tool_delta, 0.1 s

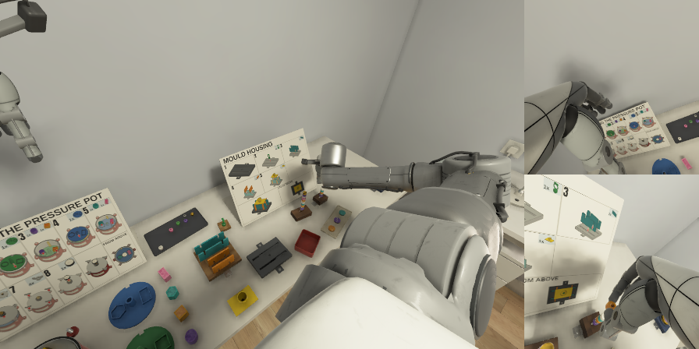R 234 639 703, 1 100 4, 22 -4 98, 3, tips 18 37 121, 19 63 123, 7 49 67, -11 47 60. L -374 199 313, 0 100 0, 78 0 -62, 104, tips 9 10 133, 25 -112 135, 6 -113 135, -11 -113 131. Base. Camera 803, 0 66 75, 100 0 0

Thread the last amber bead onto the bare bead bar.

R473524513499499501498t499508498i502492496m500499501r500500500 L500500500 B500500500
